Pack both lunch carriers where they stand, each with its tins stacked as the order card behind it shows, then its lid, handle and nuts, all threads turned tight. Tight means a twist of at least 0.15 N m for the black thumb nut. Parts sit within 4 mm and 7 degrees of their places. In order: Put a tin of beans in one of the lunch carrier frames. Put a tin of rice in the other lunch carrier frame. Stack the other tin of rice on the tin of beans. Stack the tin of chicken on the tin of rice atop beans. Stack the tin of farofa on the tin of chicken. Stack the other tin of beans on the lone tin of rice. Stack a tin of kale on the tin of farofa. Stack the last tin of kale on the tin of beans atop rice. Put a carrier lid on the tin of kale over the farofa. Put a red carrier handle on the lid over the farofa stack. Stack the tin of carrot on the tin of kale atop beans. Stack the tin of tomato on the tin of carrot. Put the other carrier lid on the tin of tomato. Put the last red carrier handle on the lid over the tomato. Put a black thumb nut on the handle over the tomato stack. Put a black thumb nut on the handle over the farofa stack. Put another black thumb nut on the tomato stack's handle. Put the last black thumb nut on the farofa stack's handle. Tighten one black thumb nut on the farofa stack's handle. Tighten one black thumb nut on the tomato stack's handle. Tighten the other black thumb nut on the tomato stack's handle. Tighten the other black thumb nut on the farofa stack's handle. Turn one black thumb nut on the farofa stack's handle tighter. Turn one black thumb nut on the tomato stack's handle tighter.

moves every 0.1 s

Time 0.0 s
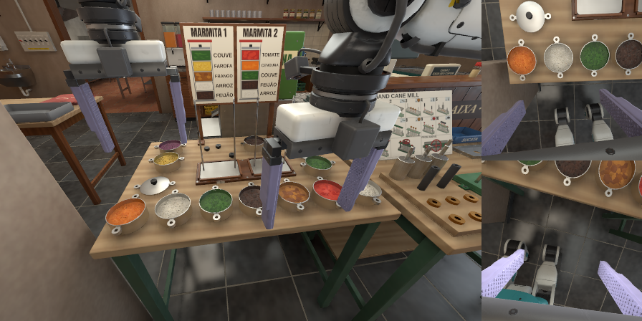C533 R528558301500600500597500525128e601502292 L454543332500600500597500525128e426489264 E486533

hold
R500498500 L500498500
R500492500e500492500 L500492500e500492500
R500483500e500483500 L500483500e500483500
R500477500e500478500 L500477500e501478500
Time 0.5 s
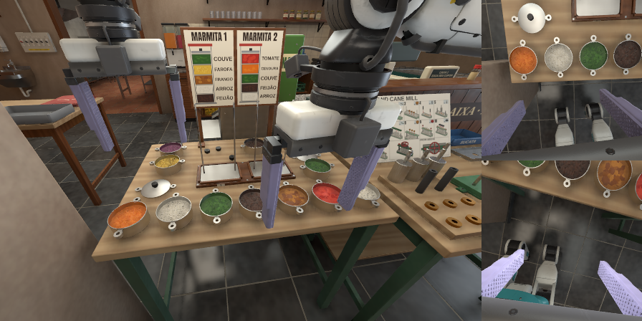C533 R528557301500600500597500525128e601503292 L454542332500600500597500525128e426490264 E486533

R500474500e499477500 L500474500e502478500
R500475500e499478500 L500475500e501479500
R500479500e500479500 L500479500e500480500
R500482500e500480500 L500481500e499480500
R500480500e500480500 L500480500e500479500
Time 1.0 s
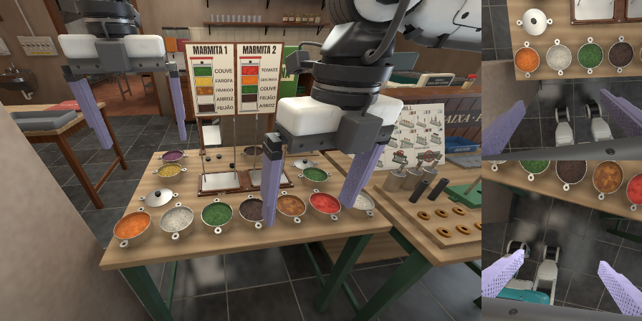C533 R528556301500600500597500525128e601503292 L454541332500600500597500525128e427490264 E486533

R500480500e500480500 L500480500e500479500
R500484500e501481500 L500484500e498480500
R500491500e501486501 L500491500e497485500
hold
hold
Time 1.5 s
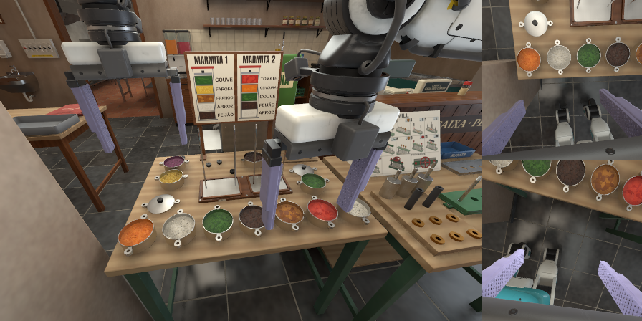C533 R528558301500600500597500525128e601502292 L454543332500600500597500525128e426489264 E486533

R500500500
hold
hold
B501500497
B504500490
B507500481
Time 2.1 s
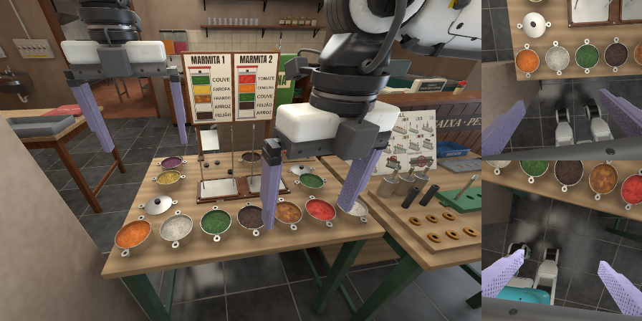C533 R528558301500600500597500525128e601502293 L454543332500600500597500525128e426489263 E486533

B511500471
L501500501 B514499462
R501500500 B517499454
B520499446
R501500500 B523499439
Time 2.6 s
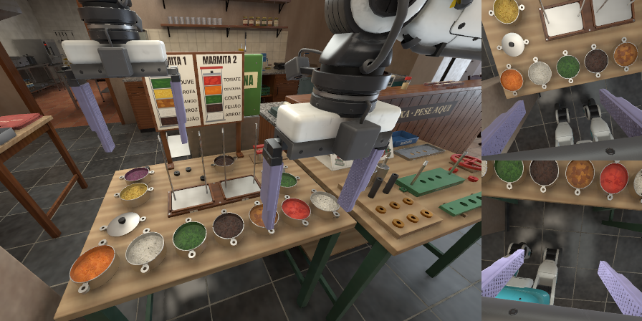C533 R528558301500600500597500525128e600503293 L454543332500600500597500525128e426489261 E486533

B525499433
L501501501 B527498428
B528498424
B529498422
B530498421
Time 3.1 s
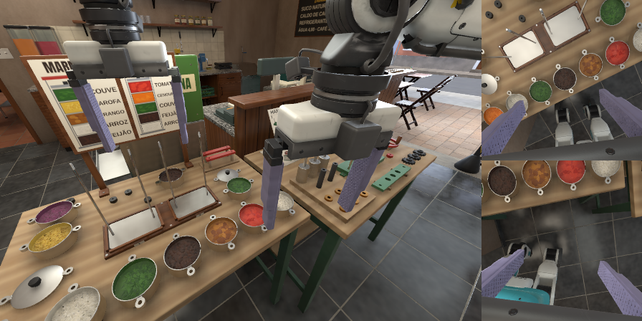C533 R528558301500600500597500525128e600503293 L454543332500600500597500525128e426489260 E486533

B530498420
B529498421
R501500500 B528498423
B527498427
B526498432
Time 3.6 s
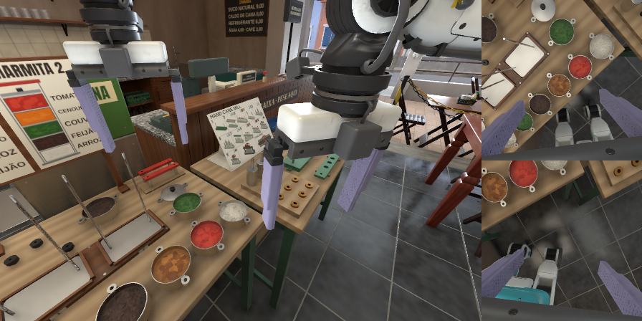C533 R528558301500600500597500525128e600503293 L454543332500600500597500525128e426489260 E486533

B524498437
B521499443
L500499499 B518499451
B515499459
B512500467
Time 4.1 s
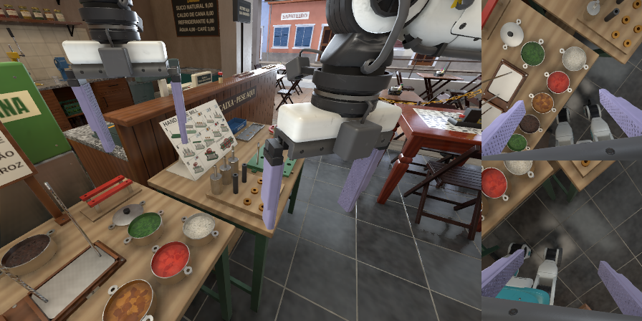C533 R528558301500600500597500525128e601503293 L454543332500600500597500525128e426489262 E486533

R499500500 B508500477
L499500499 B505500487
L498500499 B503500497
B507500512
R499500500 B516500529
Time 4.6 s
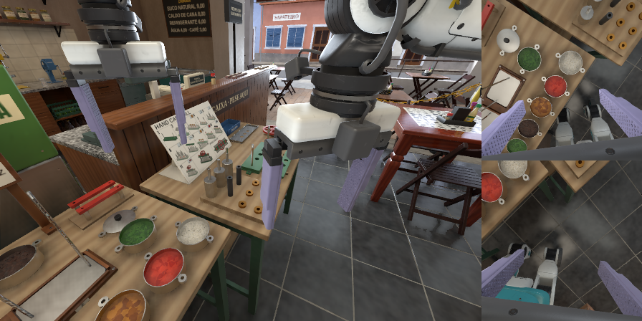C533 R528558301500600500597500525128e602503291 L454543332500600500597500525128e427489264 E486533

R498500502 L498501501 B526501545
B534502557
R498500501 B538502564
L499500500 B538502565
B535502560
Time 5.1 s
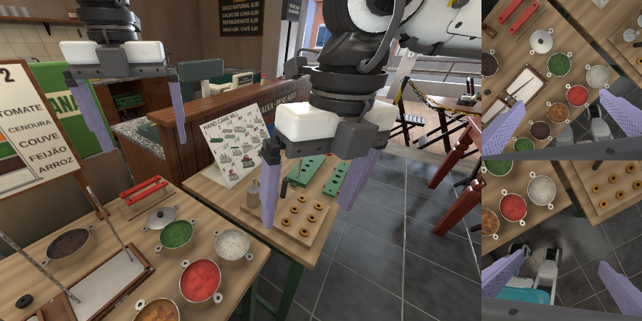C533 R527558301500600500597500525128e603502288 L453543332500600500597500525128e427489263 E486533

B529502550
B520501536
B510500518
R502500498 L503498498
hold
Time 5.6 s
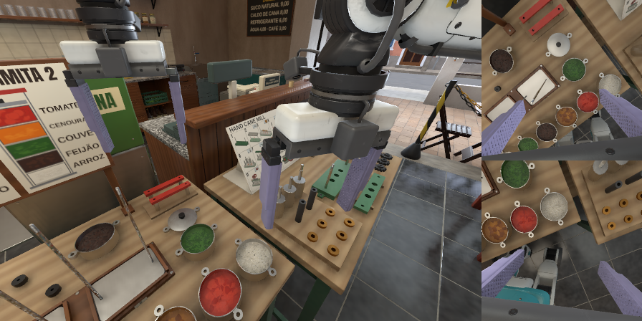C533 R527558301500600500597500525128e601502293 L454543332500600500597500525128e426489264 E486533

hold
hold
hold
hold
hold
E509503
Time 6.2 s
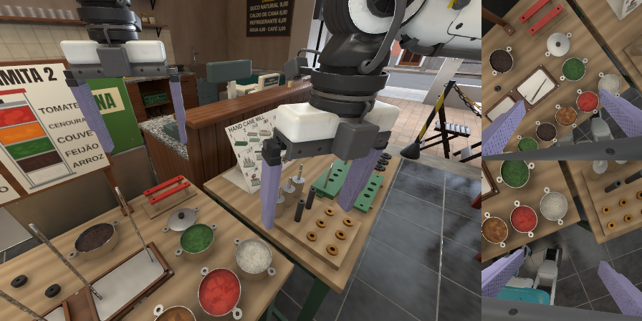C533 R527558301500600500597500525128e601503292 L454543332500600500597500525128e426489264 E486533

E530509
E551515
E558517
E543513
hold
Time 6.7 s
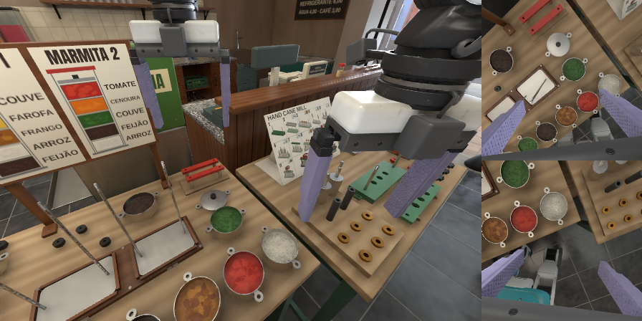C537 R543557294500600500600500504128e613501270 L477541340500600500600500504128e436488280 E498537

hold
hold
hold
hold
hold
L493508502500496500500
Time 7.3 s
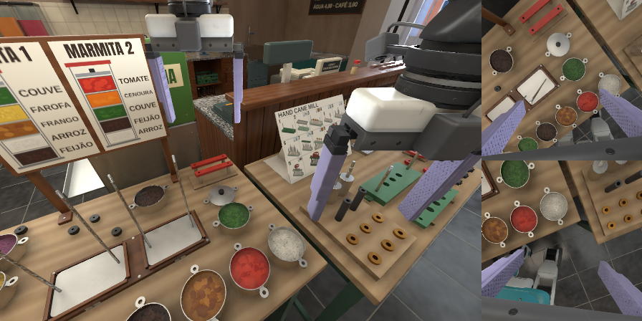C537 R545557293500600500600500501128e614501266 L481542341500600500600500501128e437487282 E500537

L486518505500492500500
L477528508500487500500
L471535510500481500500
L468539511500477500500e472516507
L468540512500475500500e470522509
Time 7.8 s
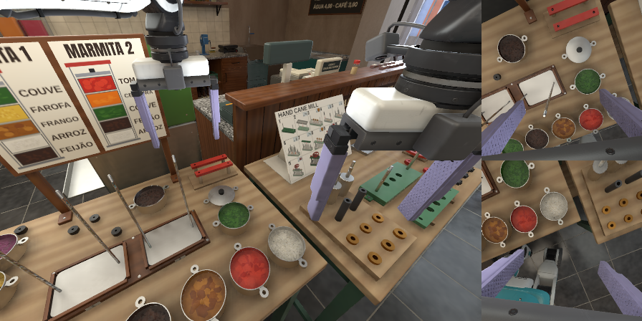C537 R545556293500600500600500501128e614501266 L466559346500600500594500534128e426492284 E500537

L468540512500473500500e474521507
L468539511500471500500e476521506
L468539511500470500500e478522505
L468540511500470500500e479524505
L467540511500469500500e481523504
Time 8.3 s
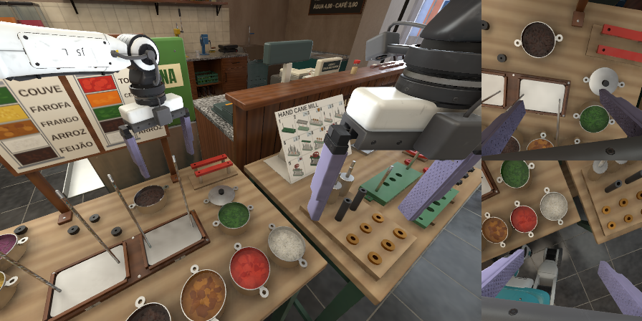C537 R545556293500600500600500501128e614501266 L449581352500600499562500579128e413504287 E500537

L468539512500469500500e484523504
L468539512501470500500e485525504
L468540511501471501500e488525504
L467539511500472501500e490528504
L468539512500474500500
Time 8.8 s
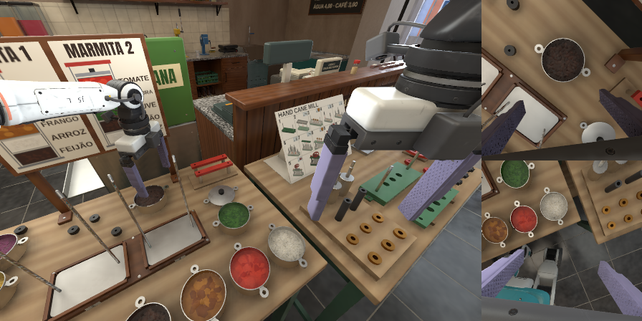C537 R545556293500600500600500501128e614501266 L431603359500600499510501599128e406518290 E500537

L468539511500476500500
L470537511501479500500
L476530509501485500500
L482521506501491501500
L491511503500496501500
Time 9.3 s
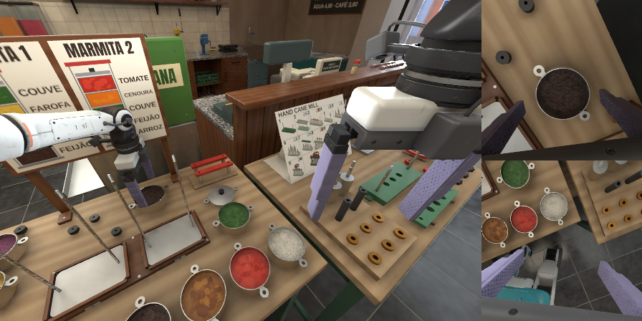C537 R545556293500600500600500501128e614501266 L418619363500600500480500598128e405530292 E500537

hold
L500499501501500500500
hold
L500500500
L500502500
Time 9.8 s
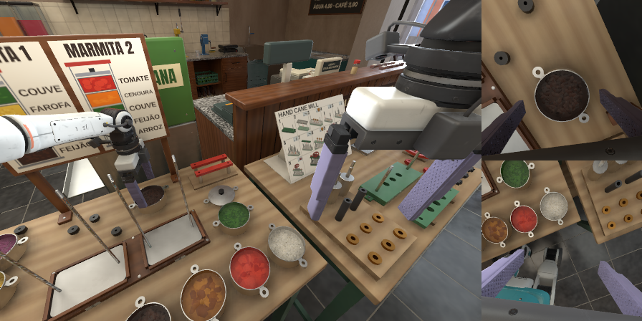C537 R545556293500600500600500501128e614501266 L418619363500600500480500598128e405531292 E500537

L500509500
L500517500
L501521500
L501519500500500500469
L500512500
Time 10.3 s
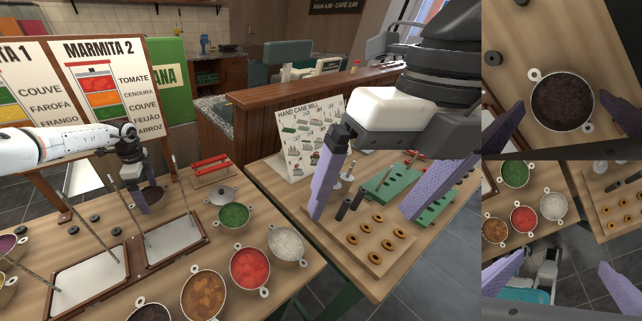C537 R545556293500600500600500501128e614501266 L418628363500600500480500598128e406536293 E500537

L500505501
hold
hold
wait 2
L500491499500500500490
L501480499500501500500
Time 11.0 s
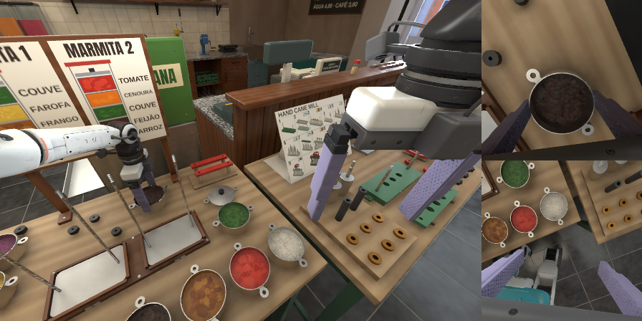C537 R545556293500600500600500501128e614501266 L418628363500600500480500598103e406536293 E500537

L503464499500504500500
L507452496500508500500
L510446494500510500500
L513446493500511500500e497470493
L515448492499512500500e501471493
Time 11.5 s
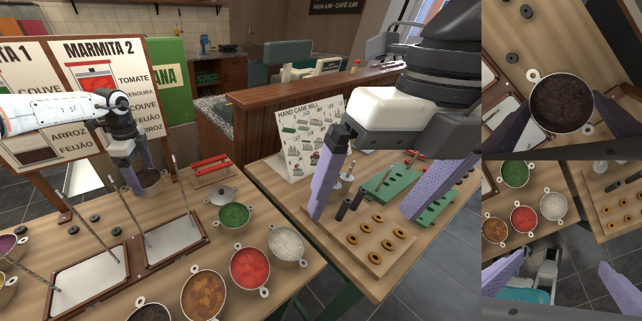C537 R545556293500600500600500501128e614501266 L422603361500600501495499600103e403522289 E500537

L516449490499513500500e501473492
L518449490500514499500e502476494
L518449490500514500500e504477493
L519450489500514500500e507477495
L521450488499514500500
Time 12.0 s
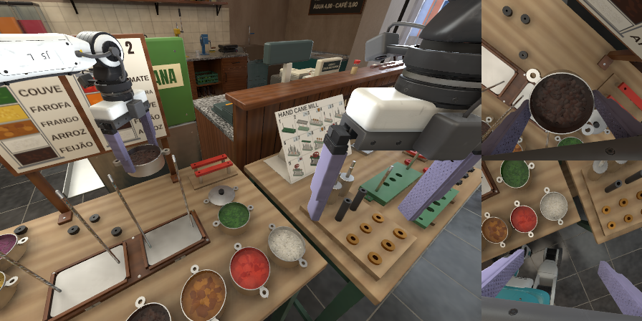C537 R545556293500600500600500501128e614501266 L432575355500600500521500598103e405508285 E500537

L523451487499513500500
L525453486500512500500
L529457484500512500500
L530462483500510500500
L528474485500507500500
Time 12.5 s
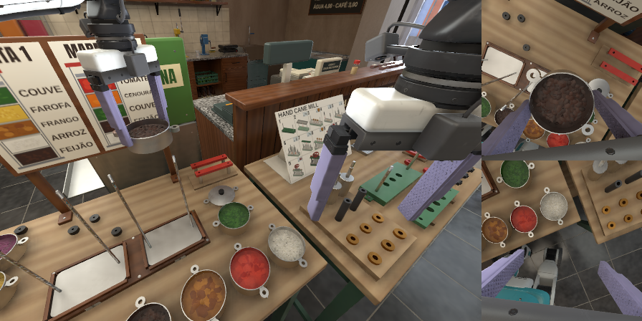C537 R545557293500600500600500501128e614501266 L446551347500600500543500590103e411498283 E500537

L523486487500505500500
L513495493
hold
hold
hold
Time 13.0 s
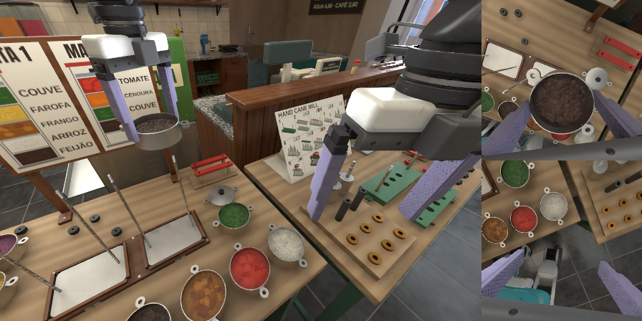C537 R545557293500600500600500501128e614501266 L452548344500600500547500588103e413496282 E500537

B499500501
B498500508
L500499499 B496500522
R499500500 L499499499 B494500538
L498499499500500499500 B491500552
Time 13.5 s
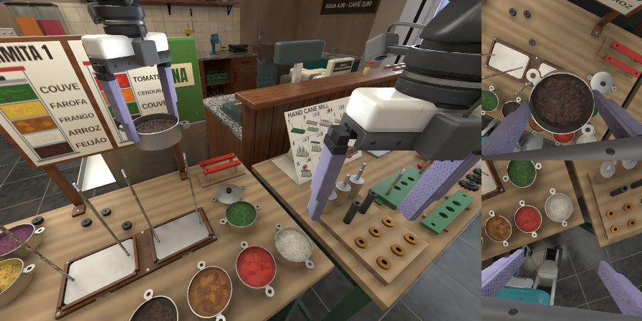C537 R545557293500600500600500501128e614501266 L452548344499600500547500589103e413496282 E500537

L498499499 B489499562
B488499567
L500499499 B488499569
R500500500 B489499566
B490499560
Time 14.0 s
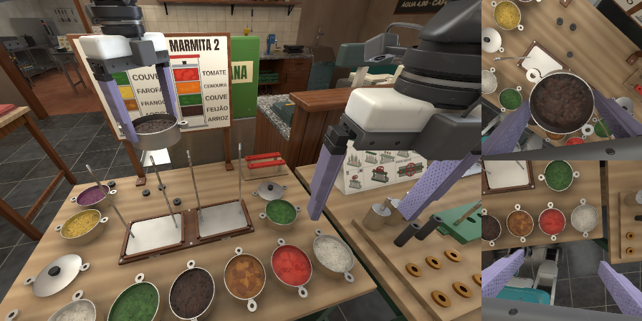C537 R545557293500600500600500501128e614501266 L452548344500600500547500589103e412496282 E500537

R500500500 B492500550
L501499500 B494500537
B496500521
R501500500 L502499501
R502500499
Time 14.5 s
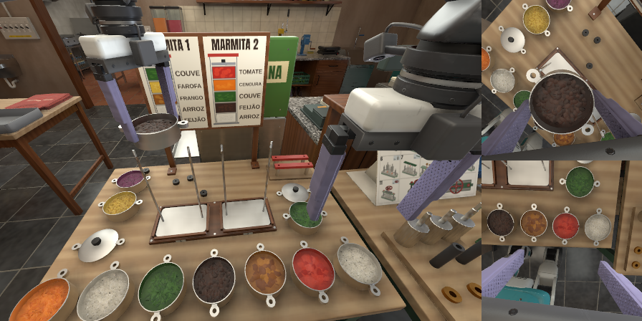C537 R545557293500600500600500501128e614501266 L452548344500600500547500589103e412496282 E500537

hold
L500500500
hold
R500500500
hold
hold
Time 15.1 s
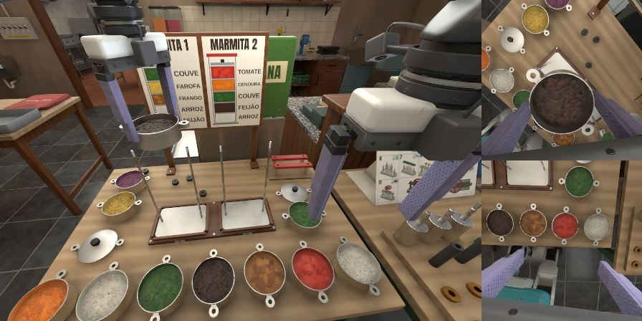C537 R545557293500600500600500501128e614501266 L452548344500600500547500588103e413496282 E500537

L499509498
L497520496
L497526496
L499526498
L500521499
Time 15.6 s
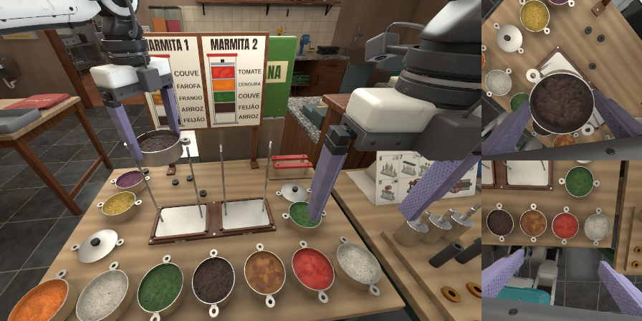C537 R545557293500600500600500501128e614501266 L452559343500600500547500589103e408500282 E500537

L500516500
L500521500
L500530500
L500539500e495512504
L500545500e495513504
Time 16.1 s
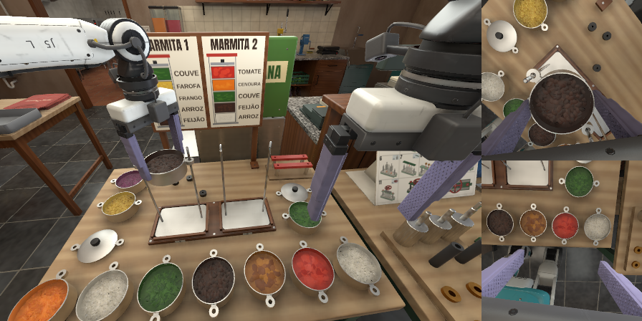C537 R545557293500600500600500501128e614501266 L452576343500600500547500588103e405505284 E500537

L500548499
L500548500
L500548500
L500548500
L501547500
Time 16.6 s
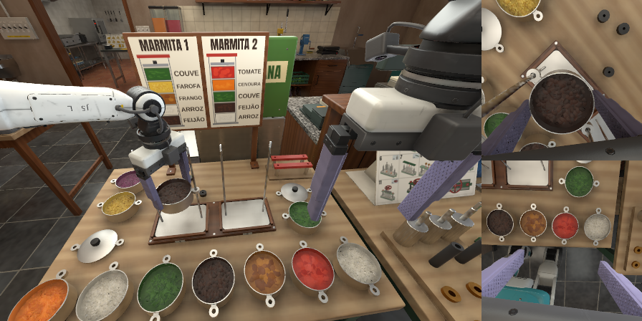C537 R545557293500600500600500501128e614501266 L452603343500600500547500589103e403516287 E500537

L501547500e504518508
L500545500
L500539500
L500528499
L500516499
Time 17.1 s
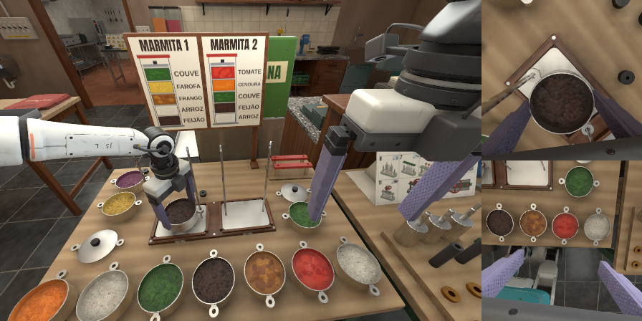C537 R545557293500600500600500501128e614501266 L452624342500600500547500588103e405526291 E500537

L500506500
hold
hold
R505509502500507500500 L500501500500500500525
R510519504500515500500
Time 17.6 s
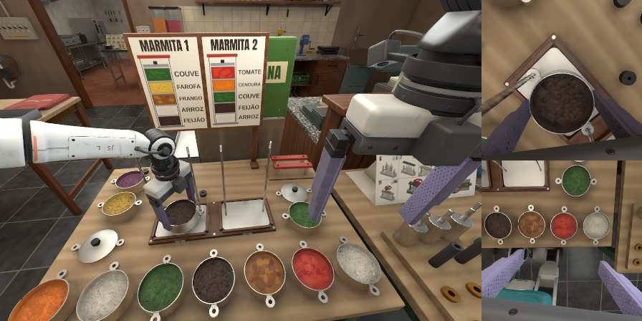C537 R546559293500600500600500493128e615502266 L452625343500600500547500589103e406527292 E500537

R516530507500526500500
R519536509500535500500 L500499500
R519537508500539500500e513513491 L500492500
R518535507500540500500e511511491 L500480500
R518532507501541500500e511513492 L499465500
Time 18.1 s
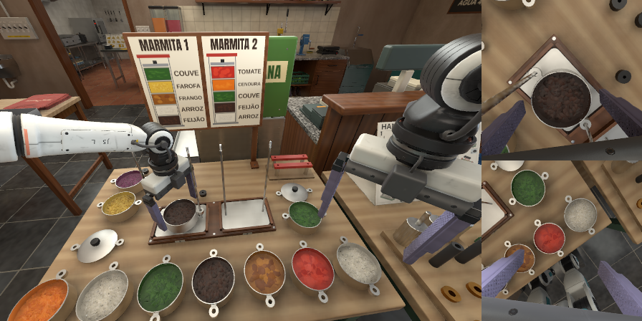C537 R556578297500600500573500432128e622509262 L452618343500600500546500589128e405525291 E500537

R517531507501541500500e510514494 L500453500
R516531507500541500500e508512495 L501447500
R516531507500541500500e507511495 L500446500500499500500
R517531507500541500500e507512495 L502446500500493500500
R517531507501541500500e506512496 L506447501499485500500
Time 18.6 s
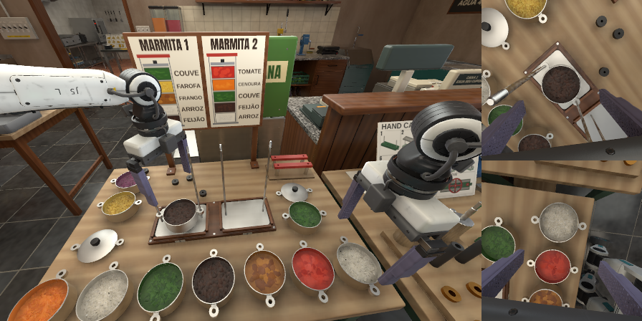C537 R565595301500600500503500400128e626516260 L452589343500600501540499592128e403512286 E500537

R517532507501541500500 L517451502499475500500
R518534507500541500500e507520497 L527456502499466500500
R520536508500540500500e507522497 L533460503500461501500e533476502
R520537508500537500500e506521497 L535463503500460501500e536477502
R517531507501529500500e505519497 L535464503500462500500e537481501
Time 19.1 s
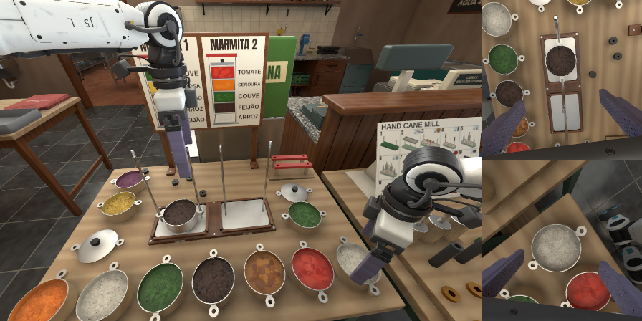C537 R575615305500600499435499424128e629526258 L468566344500600500474500597128e418500287 E500537

R512523505501520500500e503514498 L533465503500465499500e536485500
R506512503501510500500 L527470502500473500500
L519478501500483500500
L509489501
L502497501500498500500
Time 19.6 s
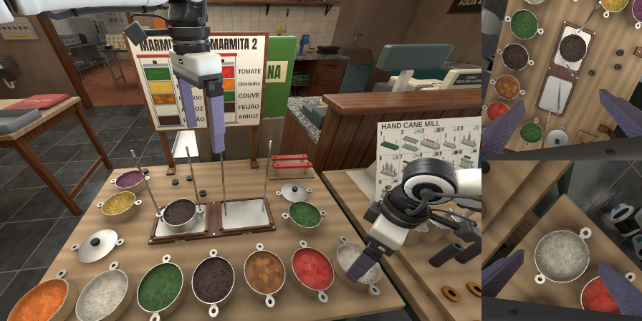C537 R578619306500600500426500433128e630529257 L479554345500600500442500582128e432494287 E500537

L499500500500500500500
hold
L500500500
R500501500
R500509500
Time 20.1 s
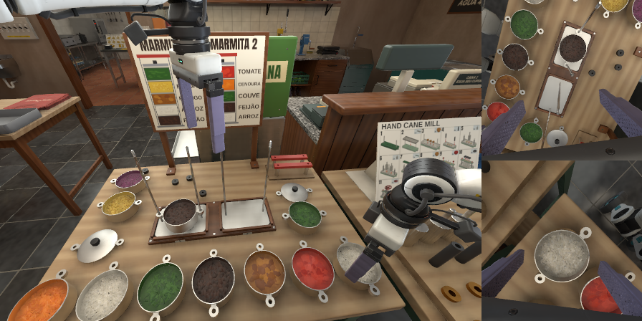C537 R578620306500600501426500433128e630529257 L479554345500600500442500582128e432494286 E500537

R500518500
R500521500
R500519500500500500469
R500512499
hold
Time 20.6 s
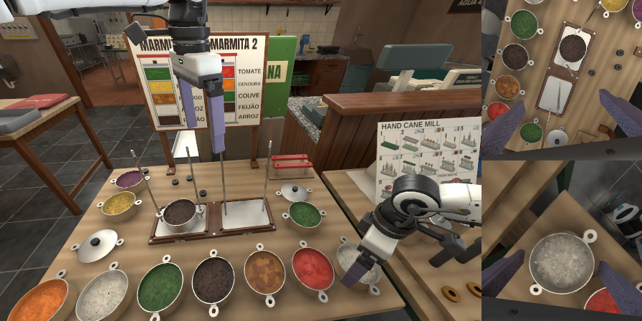C537 R578629306500600500426500433115e629532260 L479554345500600500442500582128e432494286 E500537

hold
R500500500
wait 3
R500500500500500500490
hold
hold
R500491500500499500500
R500481501500498500500
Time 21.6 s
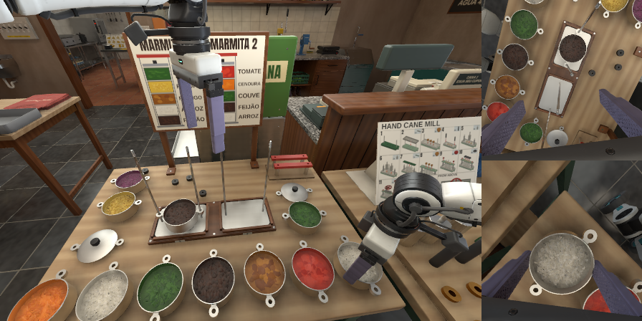C537 R578626306500600500427500432103e630532259 L479554345500600500442500582128e432494286 E500537

R500467505500495500500
R500456509500491500500
R501450514500487499500e497483501
R501450517500485499500e495481504
R501451520500484500500e493483507
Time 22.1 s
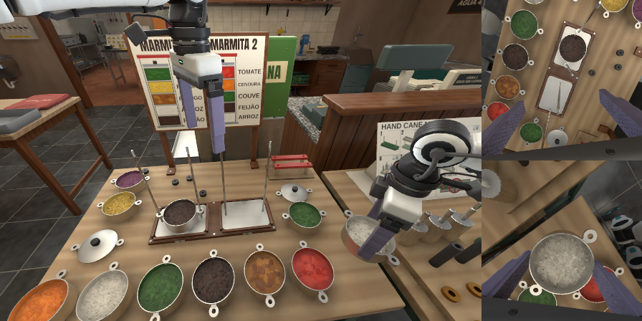C537 R578602313500600500443500418103e629525258 L479554345500600500442500582128e432494286 E500537

R501452522500483500500e492485509
R501453523500482500500e490484511
R501455523500482500500e488482512
R502456524500482499500
R502456526501482499500
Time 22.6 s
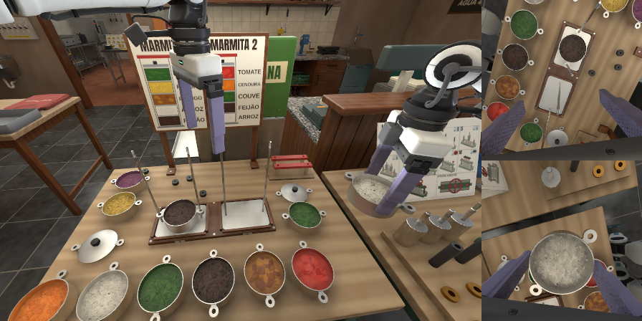C537 R579577326500600499474499403103e623516264 L479554345500600500442500582128e432494287 E500537

R502457527501482500500
R502457529500482500500
R502459532500482499500 L500500500
R501461535501483499500
R502466538501486500500
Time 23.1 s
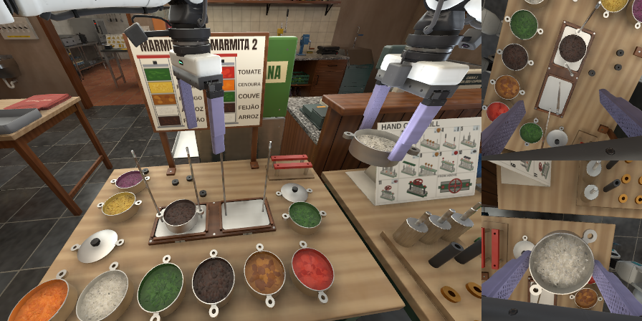C537 R580555343500600499507499400103e610508276 L479554345500600500442500582128e432494286 E500537

R503471539501488500500
R503481535501490499500
R502491528501493499500
R502497517
hold
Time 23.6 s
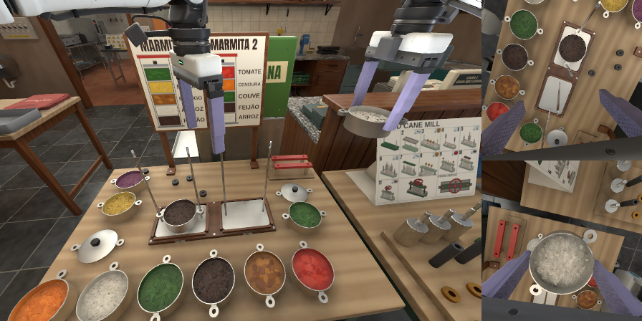C537 R580548357500600499520499402103e591506287 L479554345500600500442500582128e432494286 E500537

hold
hold
hold
B498500506
B493500519
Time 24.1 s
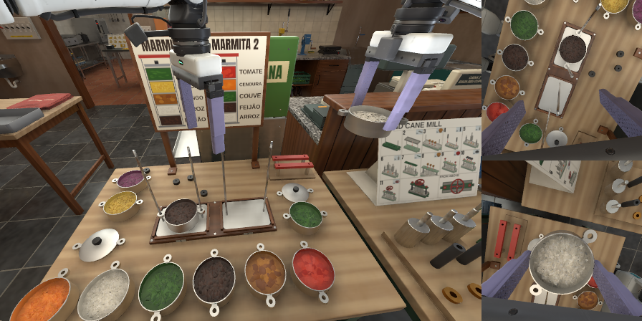C537 R581548357500600500520500402103e591506287 L479554345500600500442500582128e432494287 E500537

B487500534
R497498499 L498499499 B482499546
L498499499 B479499557
R499499500 L499500499 B476499565
R499499500501499500500 L499500499 B474498570
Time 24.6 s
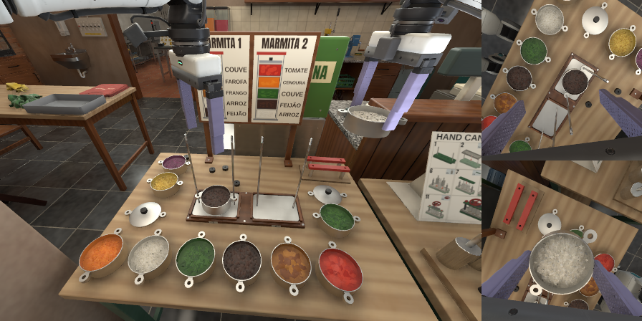C537 R580548357500600500520500402103e593506286 L478555345500600500442500582128e434494290 E500537

B473498572
L500499499 B473498571
B475498567
B478499560
B482499550
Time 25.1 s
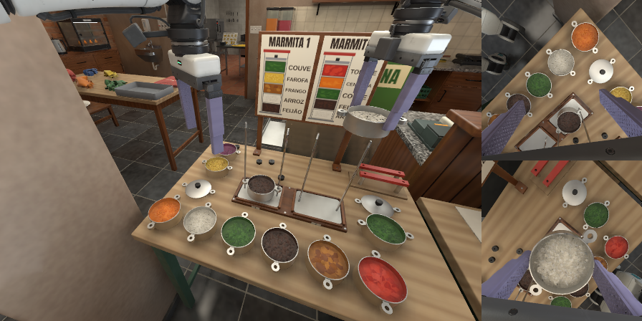C537 R580548357500600500521500402103e593506287 L478554345500600500442500582128e433494289 E500537

B486499538
R502500500 L502500501 B491500525
R503500500 B496500511
hold
hold
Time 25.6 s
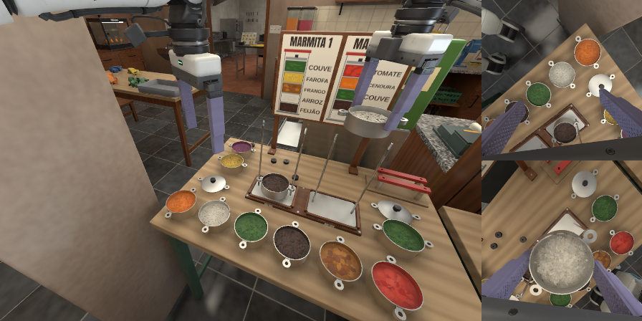C537 R581548357500600501521501402103e591506287 L479554345500600500442500582128e432494286 E500537

L501500500
hold
R500499499
hold
R500499500499501500500
